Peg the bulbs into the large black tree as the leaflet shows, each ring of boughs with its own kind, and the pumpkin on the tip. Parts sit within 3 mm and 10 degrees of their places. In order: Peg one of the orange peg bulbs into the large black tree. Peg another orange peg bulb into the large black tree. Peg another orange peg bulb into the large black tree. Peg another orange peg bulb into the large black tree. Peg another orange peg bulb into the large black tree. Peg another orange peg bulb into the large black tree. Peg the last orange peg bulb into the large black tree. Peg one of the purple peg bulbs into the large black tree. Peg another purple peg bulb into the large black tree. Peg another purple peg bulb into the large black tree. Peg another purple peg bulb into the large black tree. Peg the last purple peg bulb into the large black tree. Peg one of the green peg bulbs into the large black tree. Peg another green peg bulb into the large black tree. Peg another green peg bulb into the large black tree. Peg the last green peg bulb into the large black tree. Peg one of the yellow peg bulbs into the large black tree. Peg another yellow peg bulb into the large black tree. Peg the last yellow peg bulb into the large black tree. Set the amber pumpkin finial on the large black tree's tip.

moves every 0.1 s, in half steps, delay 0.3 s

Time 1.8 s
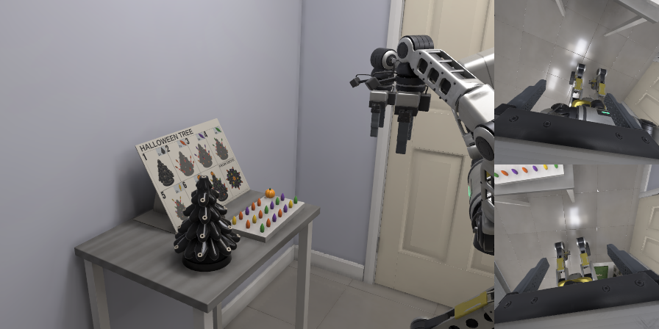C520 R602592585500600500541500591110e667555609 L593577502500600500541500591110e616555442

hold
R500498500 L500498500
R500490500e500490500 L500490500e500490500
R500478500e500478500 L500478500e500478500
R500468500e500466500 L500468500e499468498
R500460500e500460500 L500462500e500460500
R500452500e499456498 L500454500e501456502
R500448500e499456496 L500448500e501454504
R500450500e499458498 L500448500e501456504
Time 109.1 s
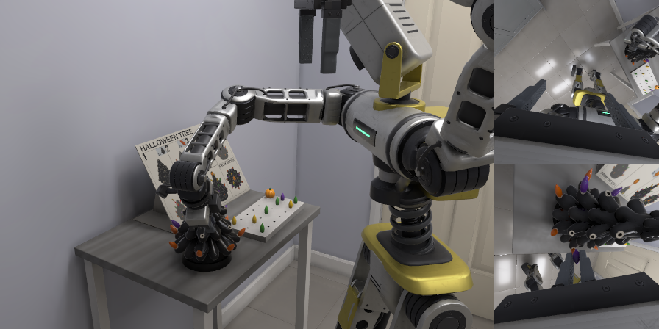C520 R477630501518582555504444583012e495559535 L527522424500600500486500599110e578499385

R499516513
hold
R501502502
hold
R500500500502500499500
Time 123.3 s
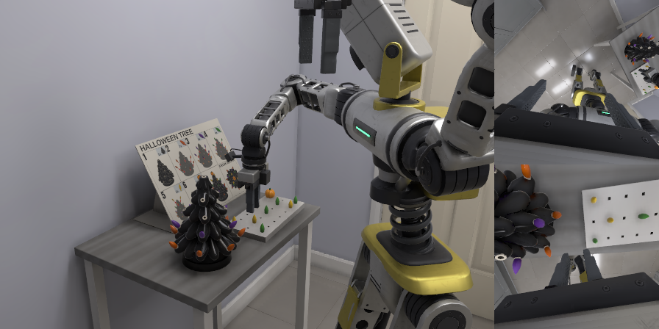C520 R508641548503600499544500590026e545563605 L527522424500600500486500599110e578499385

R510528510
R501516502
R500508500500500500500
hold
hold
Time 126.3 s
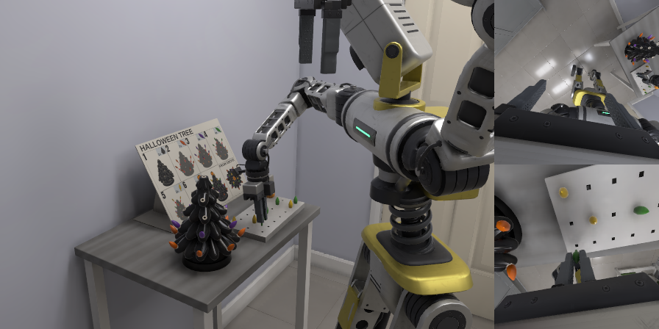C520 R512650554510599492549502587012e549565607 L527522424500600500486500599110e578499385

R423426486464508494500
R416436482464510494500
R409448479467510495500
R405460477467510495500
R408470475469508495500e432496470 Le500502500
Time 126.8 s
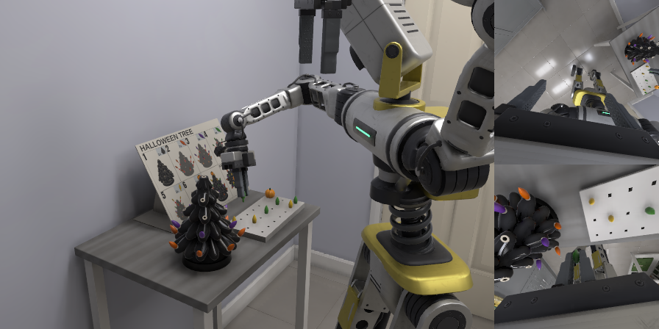C520 R494628551514591460557526578012e549563607 L527522424500600500486500599110e578499385

R424482476476506498500e440496472
R442490480484506499500
R469504485
R492510489
R501510492500500500500
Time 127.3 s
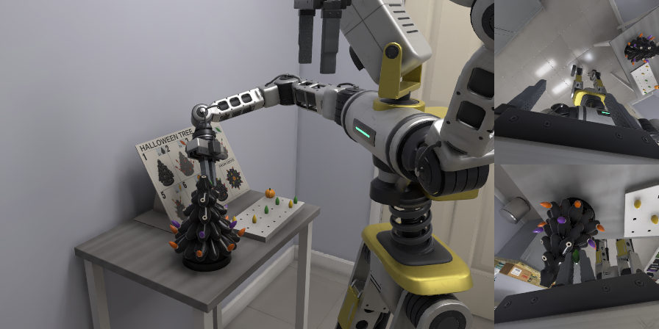C520 R474621546514578439563541566012e535562601 L527522424500600500486500599110e578499385

hold
R499502498
hold
hold
hold
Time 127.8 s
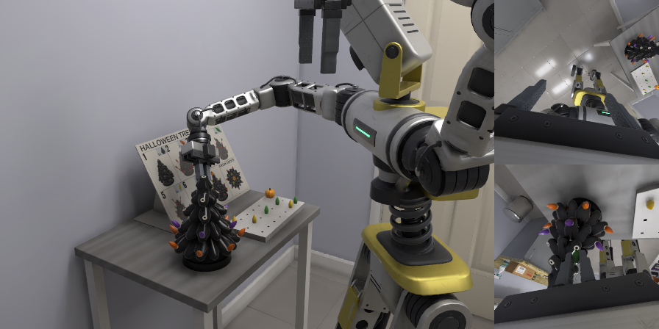C520 R471622544513577437564542565012e531563599 L527522424500600500486500599110e578499385

hold
R504506495
R506512488
R503516488
R502516489
R500516490
R500514490
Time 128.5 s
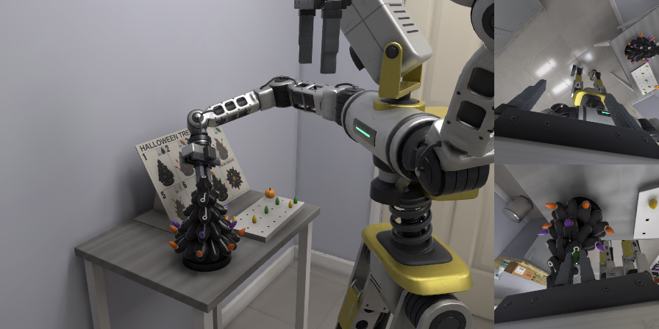C520 R472624542513577437564542565012e531563599 L527522424500600500486500599110e578499385

R501508494
R500504497
hold
hold
R500502500500500500514
hold
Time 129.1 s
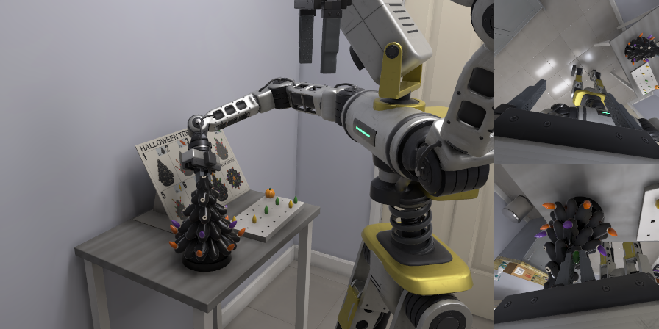C520 R472627540513577437564542565012e530564598 L527522424500600500487500599110e578499385

hold
hold
R500500500
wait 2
R499480513
R497460527
R497452534
R502456533503500500500
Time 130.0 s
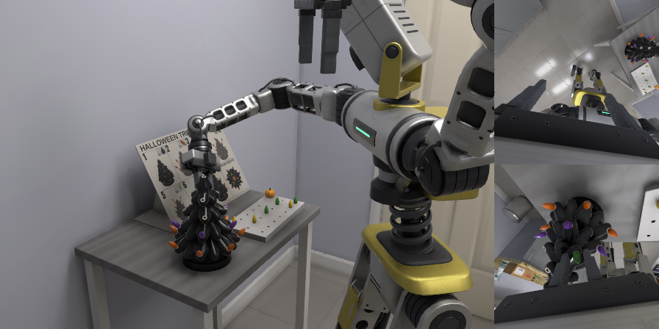C520 R472627540513577437564542565026e530564598 L527522424500600500486500599110e578499385

R515470538508500504500
R533484543514500505500
R556498554523500508500
R572508562530500511500
R577514566532500514500
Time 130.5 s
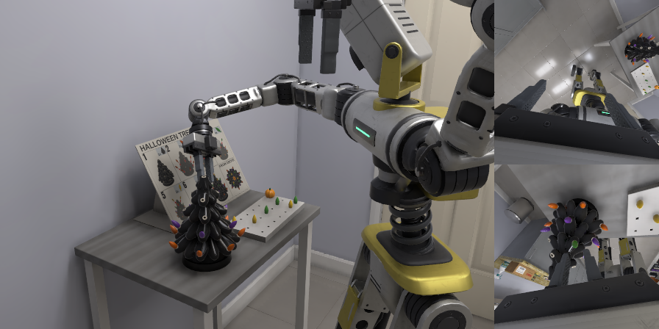C520 R473617548512579439563541566026e535562601 L527522424500600500486500599110e578499385

R577520566534498513500
R576528564534498513500
R574536562534500513500e595520508 Le501500502
R572546562534500513500
R566554558534500513500
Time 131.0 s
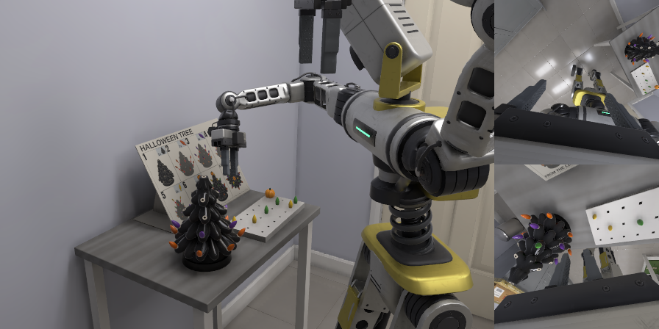C520 R493620566502594465559527576026e563563609 L527522424500600500486500599110e578499385

R560566553535500512500
R549574548533500511500
R539576541527500510500e537498493
R531570532523500508500
R518552519515498507500
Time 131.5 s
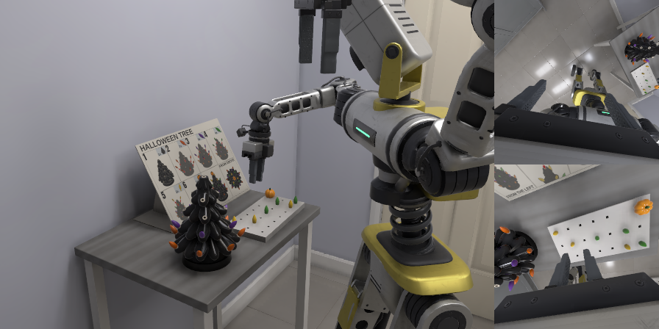C520 R511635581490599496557509582026e583565609 L527522424500600500487500599110e579499385

R509536509507498503500
R502520503
R500510500
R500504500
hold
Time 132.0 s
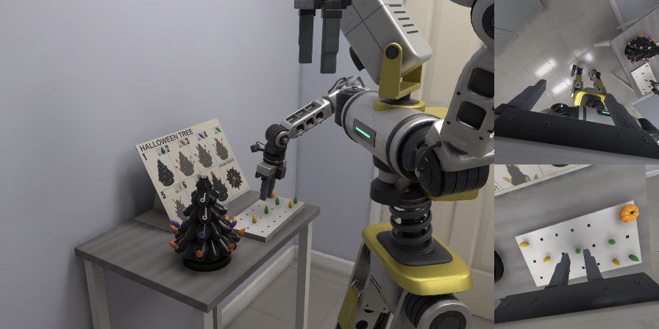C520 R517649587485598510556500583026e584564608 L527522424500600500486500599110e579499385

hold
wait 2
R500522500
R502544499
R502546499e462494505
R500536500e464490504
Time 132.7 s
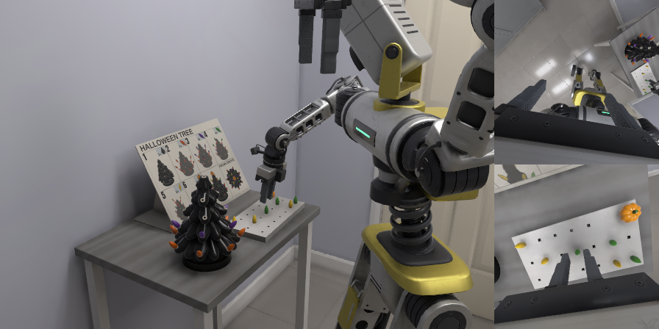C520 R517650587485598510556500583026e583564609 L527522424500600500487500599110e579499385

R500522500e475492503
R500510500e487496502
R501504502e496498501
Re497498500
hold
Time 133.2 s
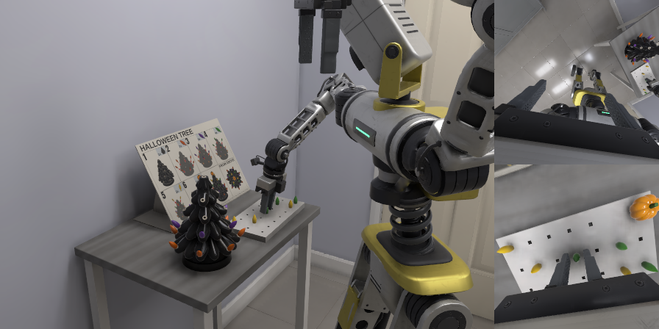C520 R517660587485598510556500583026e576563610 L527522424500600500487500599110e579499385

R499500498500500500474
R500500500
hold
hold
hold
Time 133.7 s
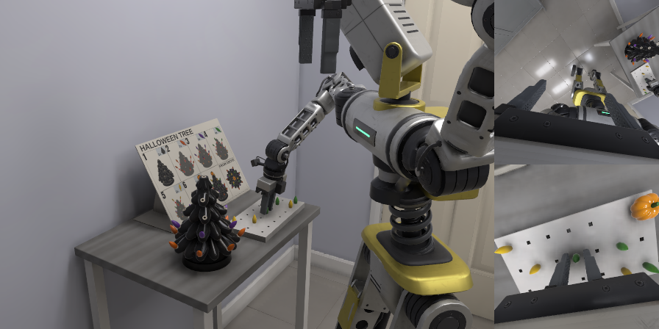C520 R517660587485598510556500583026e575562610 L527522424500600500486500599110e579499385

hold
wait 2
R500480500
R499460498
R495456496
R485462493500500497500
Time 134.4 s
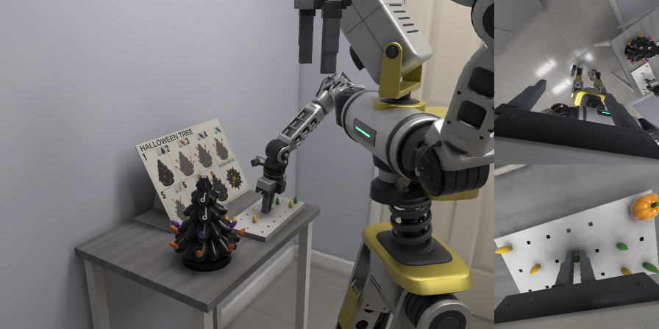C520 R517660587485598510556500583012e576562610 L527522424500600500486500599110e579499385

R464460481500498493500
R443454469499496488500
R426450462499494486500
R420448457500494480500
R417448454499494478500
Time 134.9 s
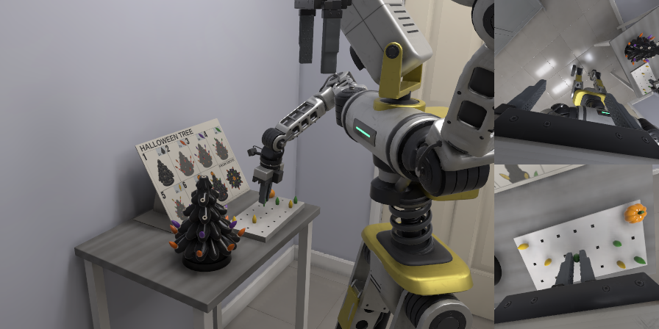C520 R513649585487599510556499583012e577561609 L527522424500600500486500599110e579499385

R416448452500494480500
R418450448500492480500
R419452445500492480500e383490454
R420456440500492480500e386486441
R422458436500494480500e393484429
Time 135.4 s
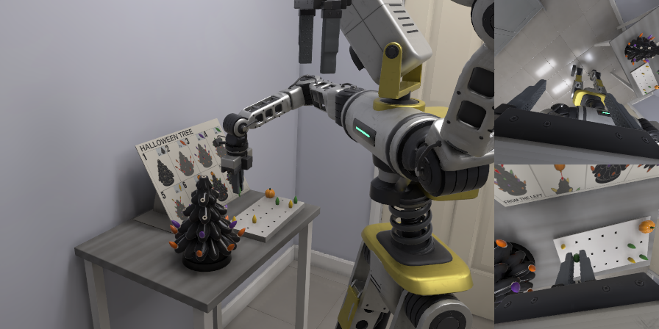C520 R492636574504600509550490586012e549564607 L527522424500600500486500599110e579499385

R427464429500494480500e399486418
R428468424499492481500
R433476417499492481500
R440482410499494478500
R451492405500494480500
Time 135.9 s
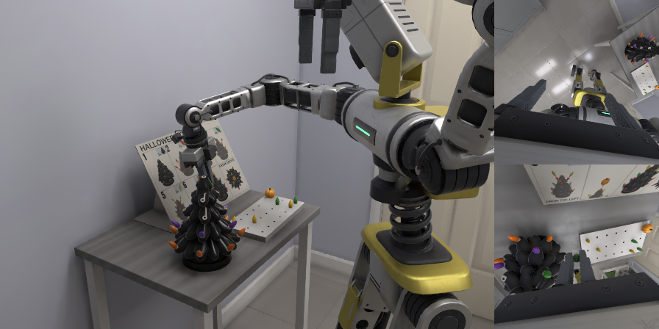C520 R469623555524596510540481589012e514560585 L527522424500600500486500599110e579500385

R458498404500494483500
R470506421499496488500
R481508440501498494500
R494512467
R503514488500498500500
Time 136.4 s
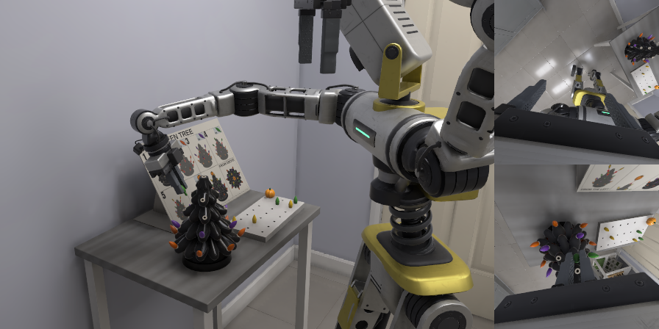C520 R456620533540591511531475592012e499562558 L527522424500600500486500599110e579499386

R504512499
hold
hold
hold
hold
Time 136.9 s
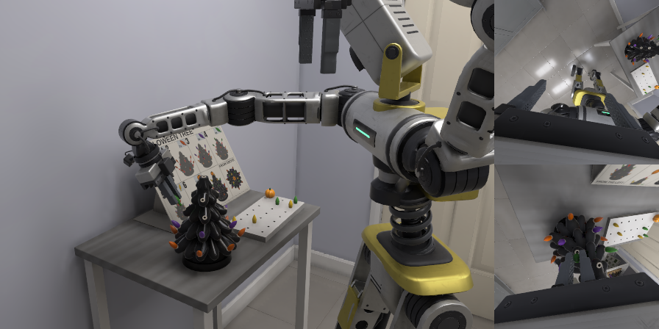C520 R454623525542590512529474592012e496564548 L527522424500600500487500599110e579499386

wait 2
R506506501
R510512500
R513516501
R511514502
R510514500
R510514500
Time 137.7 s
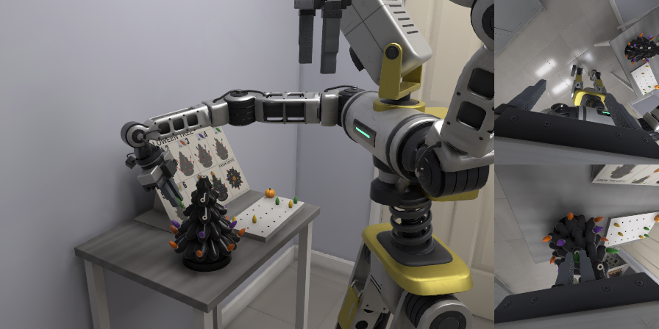C520 R456624525542590512529474592012e497565549 L527522424500600500486500599110e579499385

R507510500
R503504500
hold
hold
R500502500500502500514
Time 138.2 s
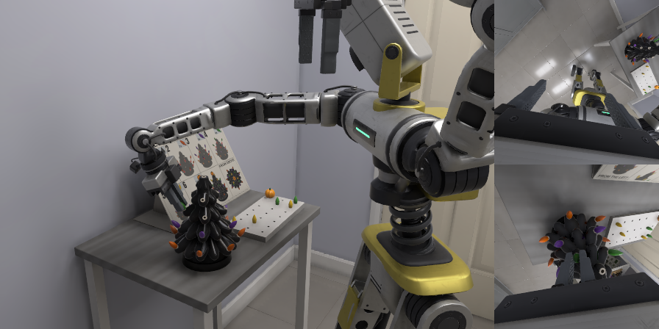C520 R458627525542590512529474592012e497566553 L527522424500600500486500599110e579499385

hold
hold
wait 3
R486478498
R473460497
R472458498
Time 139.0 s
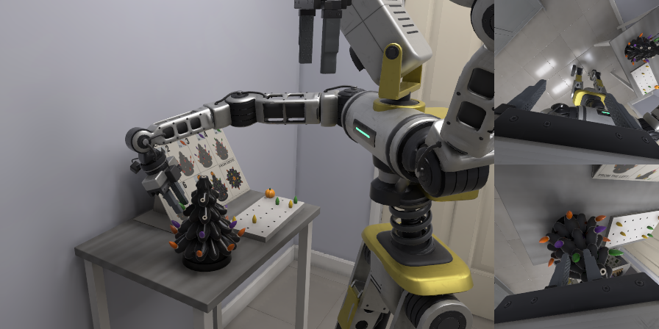C520 R458628525542590511530474592026e497566553 L527522424500600500486500599110e579499385

R481468504
R498474521
R516476543498502501500
R533476567498504504500
R545476583497506507500
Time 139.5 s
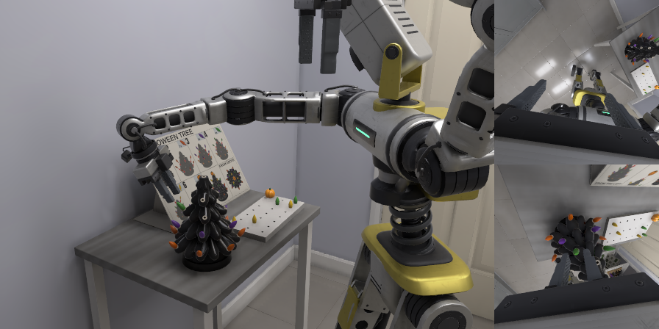C520 R453618526542590511530474592026e496562548 L527522424500600500486500599110e579499386

R556482588496510508500
R561490589497512510500
R566500588497510510500e578494609
R570510583496510508500e584498597
R573518581496510508500
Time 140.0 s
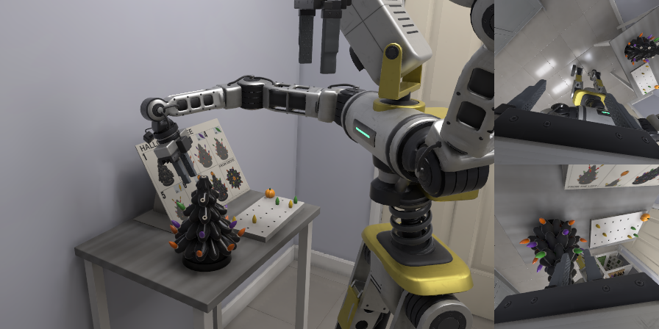C520 R464614545538592507537479591026e505559572 L527522424500600500487500599110e579499385

R573524578497510507500
R575530574497510507500
R576534571496510508500
R576538568497510510500
R575540567497510510500
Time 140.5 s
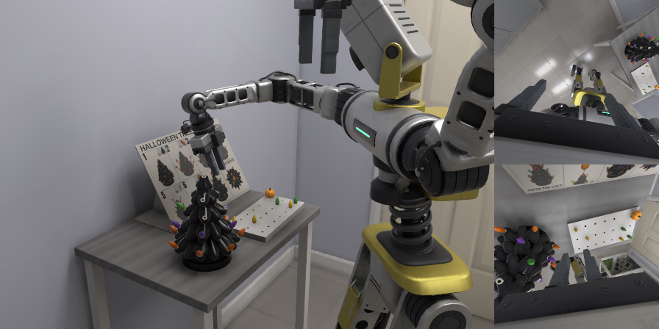C520 R485619569529596500547485587026e534560600 L527522424500600500486500599110e579499385

R576544564496510508500
R577546563496510508500
R577548563497510510500
R576548561497510510500e603504500
R575550560499510508500e596506493
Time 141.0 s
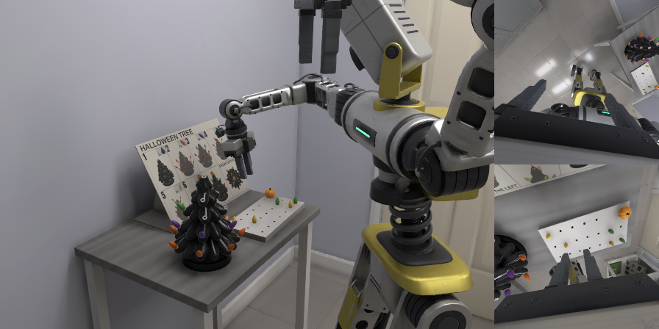C520 R504629584521598495555492583026e557563609 L527522424500600500486500599110e579499385

R571552555499510508500e582506488
R560548546497508507500
R545544534
R525538521
R509530509
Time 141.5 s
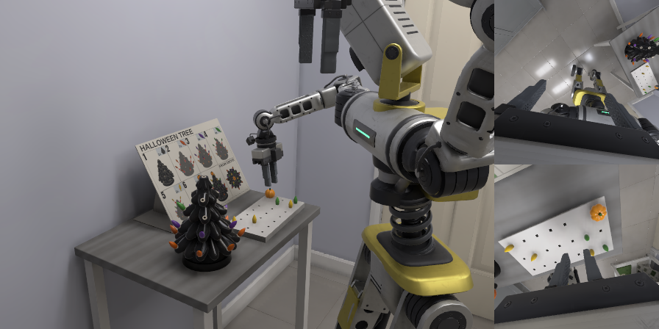C520 R525643601512599491564500577026e586564608 L527522424500600500487500599110e578499385

R500520500
R499510498
hold
hold
hold
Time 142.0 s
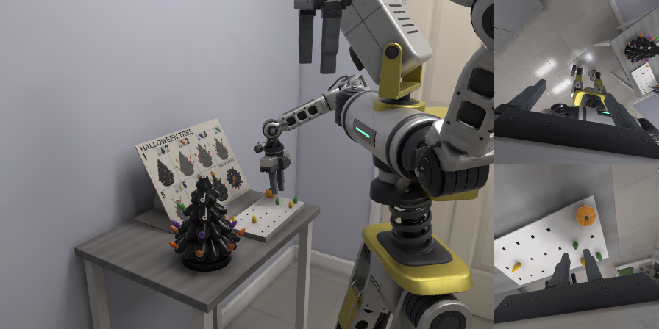C520 R528650603511599491564500577026e586563608 L527522424500600500486500599110e579499385

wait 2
R500522500
R500544500
R500546500
R500534500
R500520500e493508500
R500510500
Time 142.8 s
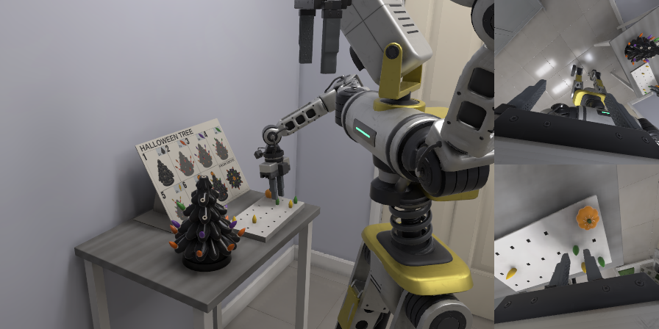C520 R528656603512599491564500577026e584563608 L527522424500600500486500599110e579499385

R500504500
hold
hold
R500500500500500500474
hold
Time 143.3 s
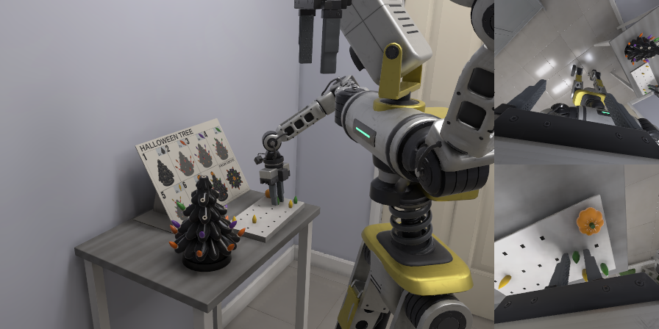C520 R528660603511599491564500577026e581564609 L527522424500600500486500599110e579499385

hold
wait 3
R500478500
R500456500
R499450496
R496456488501502502500
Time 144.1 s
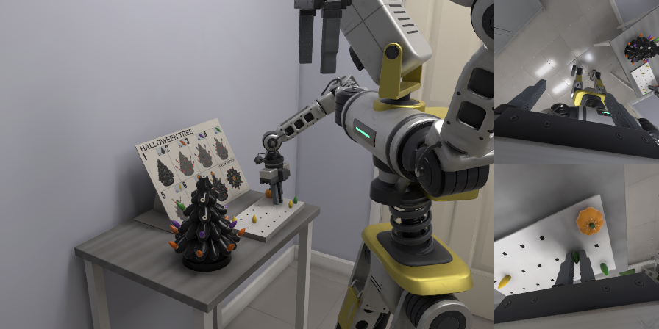C520 R528660603512599491564500577012e582564609 L527522424500600500486500599110e579499385

R488460467504504502500
R480462441508504501500e496502501
R473464418511506502500e476502505
R468464407514508502500e459502508
R469466402515508504500e441506508
